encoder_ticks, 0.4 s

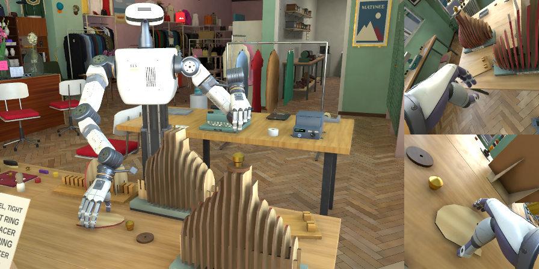R joints 54 2 -73 41 15 -55 64, 702 -56 15, 2 -11 -99, 99 -14 3, 96, tips 15 -19 119, 21 112 120, 4 113 122, -12 114 118, -28 110 98. L joints 4 43 26 125 44 -100 15, 440 440 292, 0 0 -100, -98 -17 0, 23, tips 15 -28 124, 23 -66 126, 6 -66 125, -10 -40 66, -22 -39 60. Torso joints 768. Base. Camera 1855 404 637, -96 -7 -26, -7 100 -1
2663,2065,1219,2515,2221,1425,2775,96,15,-19,119,21,112,120,4,113,122,-12,114,118,-28,110,98,2090,2536,2346,3473,2546,909,2214,23,15,-28,124,23,-66,126,6,-66,125,-10,-40,66,-22,-39,60,768,0,0,2048

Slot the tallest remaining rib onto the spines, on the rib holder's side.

2660,2059,1219,2501,2216,1435,2777,96,15,-19,119,21,112,120,4,113,122,-13,114,118,-28,110,98,2090,2536,2346,3473,2546,909,2214,23,15,-27,125,23,-66,126,6,-66,125,-10,-40,67,-21,-39,60,768,0,0,2048
